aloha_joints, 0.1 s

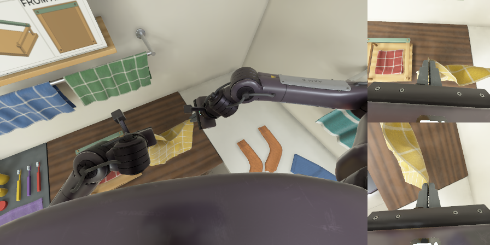R joints 74 55 -91 124 -55 -24 51, 433 -92 1106, 33 34 -88, 93 6 37, 2. L joints -1 29 -36 144 -41 -107 97, 363 119 1163, 62 16 -77, 26 -97 1, 2. Torso joints 943. Base. Head -8 60. Camera 120 -10 1637, 49 -7 -87, -14 -99 0
[-0.022, 0.508, -0.620, 2.518, -0.722, -1.861, 1.700, 0.02, 1.292, 0.962, -1.588, 2.169, -0.961, -0.423, 0.891, 0.02, 0.943, 0.000, 0.000, 0.000, -0.138, 1.049]

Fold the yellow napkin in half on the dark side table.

[-0.121, 0.388, -0.536, 2.515, -0.907, -1.906, 1.771, 0.03, 1.365, 0.912, -1.580, 2.173, -1.124, -0.394, 0.945, 0.03, 0.943, 0.000, 0.000, 0.000, -0.138, 1.049]
